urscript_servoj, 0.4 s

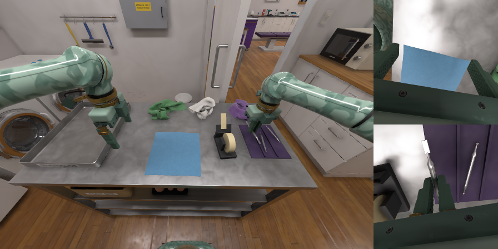R joints 88 49 -82 91 119 -110 71, 534 -290 74, 0 1 -100, 10 -100 -1, 9. L joints 105 51 -89 113 135 -116 12, 450 223 158, -1 0 -100, 100 1 -1, 110. Torso joints 300. Base. Head 0 45. Camera 163 0 478, 71 0 -71, 0 -100 0
servoj([1.5426, 0.8610, -1.4229, 1.5877, 2.0773, -1.9180, 1.2378]) # right
rq_move(233) # right
servoj([1.8354, 0.8821, -1.5529, 1.9749, 2.3545, -2.0195, 0.2061]) # left
rq_move(0) # left
set_torso([0.300])
set_base([0.000, 0.000, 0.0000])
set_head([-0.0001, 0.7858])

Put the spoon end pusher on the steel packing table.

servoj([1.6568, 0.8613, -1.4337, 1.7493, 2.2378, -2.0502, 1.2334]) # right
rq_move(238) # right
set_base([0.000, 0.000, 0.0001])
set_head([-0.0013, 0.7860])
